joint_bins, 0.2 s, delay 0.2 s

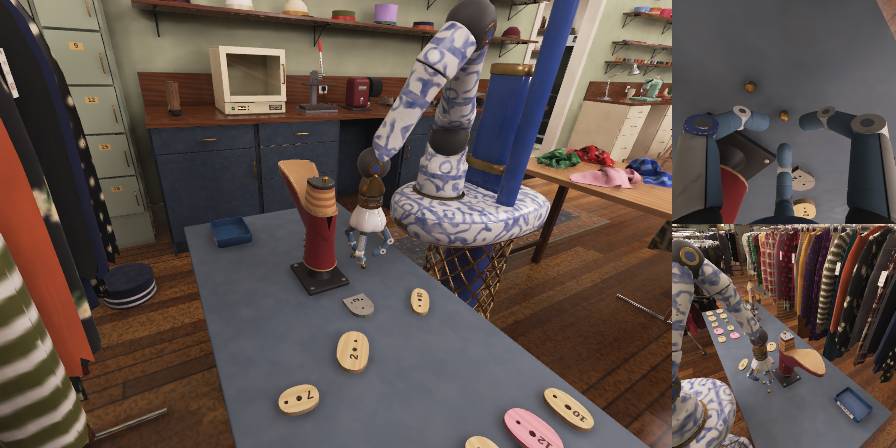R joints -48 35 -35 131 47 27 -130, 385 95 796, 0 -1 -100, -24 97 -1, 37, tips 0 -26 133, 23 13 132, -23 14 132. Torso joints 507. Base. Camera 803 688 1257, -43 -78 -46, -88 47 4

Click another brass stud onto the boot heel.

128 128 128 129 128 128 128 67 128 128 128 128 128 128 128 128 128 128 128 128 128
